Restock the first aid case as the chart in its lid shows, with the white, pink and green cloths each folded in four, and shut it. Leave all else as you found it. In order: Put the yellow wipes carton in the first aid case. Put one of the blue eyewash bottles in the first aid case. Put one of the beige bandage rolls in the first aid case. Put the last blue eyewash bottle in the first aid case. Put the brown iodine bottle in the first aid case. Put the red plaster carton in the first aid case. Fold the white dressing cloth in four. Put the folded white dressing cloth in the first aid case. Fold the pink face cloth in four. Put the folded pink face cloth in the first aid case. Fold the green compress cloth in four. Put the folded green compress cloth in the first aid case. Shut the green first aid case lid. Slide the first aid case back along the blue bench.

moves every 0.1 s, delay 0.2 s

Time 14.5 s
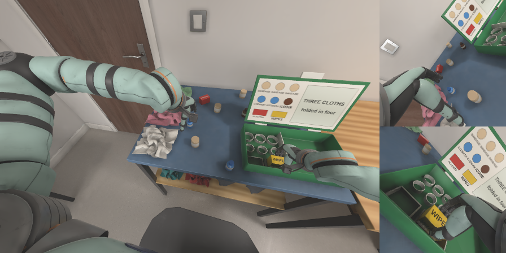C551 R587618304500600500520500598031t513513604i518557605m503557605e635560229 L499581329500600500459500409081t513510603i518411604m503410605e415531314 E514543

R499504499
R499505499
R499505500
R499505500
R500497499
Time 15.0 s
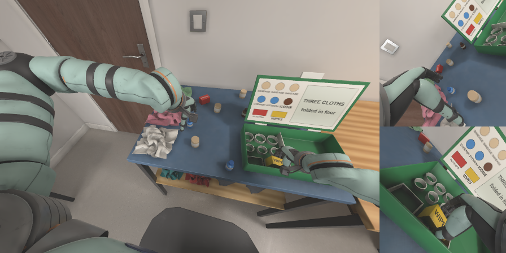C551 R587621304500600500520500598031t514513604i517557605m503556606e634562229 L499581329500600500459500409081t513510603i518411604m503410605e415531315 E514543

hold
hold
hold
Rt500513498
R499498499
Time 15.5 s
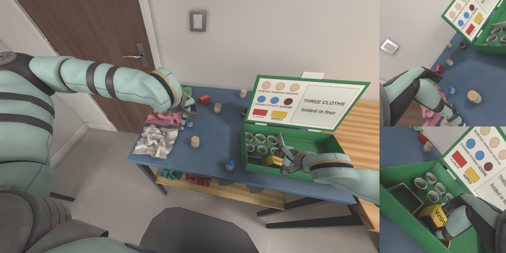C551 R587621304500600500520500598031t514513604i517557605m503556605e634562228 L499581329500600500459500409081t513510603i518411604m503410605e415531314 E514543

R499498499499500500500
R500498499498500500500
R502498499497500501500
R502497499496499501500
R501497499496499500500t499513498
